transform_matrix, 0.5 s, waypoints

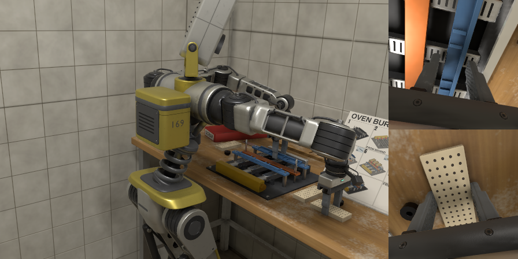R 315 -397 9, 0 0 -100, -100 0 0, 49. L 445 -66 60, 0 0 -100, 100 0 0, 39. Base. Camera -728 -1009 602, 59 75 -29, 79 -61 3
right matrix: -0.001 -1.000 0.000 0.315 -1.000 0.001 -0.003 -0.397 0.003 0.000 -1.000 0.009; gripper: 0.049
left matrix: 0.003 1.000 0.003 0.445 1.000 -0.003 -0.002 -0.066 -0.002 0.003 -1.000 0.060; gripper: 0.039
base: 0.000 0.000 0.000

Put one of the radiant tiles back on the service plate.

right matrix: 0.109 -0.994 -0.001 0.319 -0.994 -0.109 -0.003 -0.375 0.003 0.001 -1.000 0.038; gripper: 0.039
left matrix: 0.005 1.000 0.002 0.445 1.000 -0.005 -0.001 -0.066 -0.001 0.002 -1.000 0.059
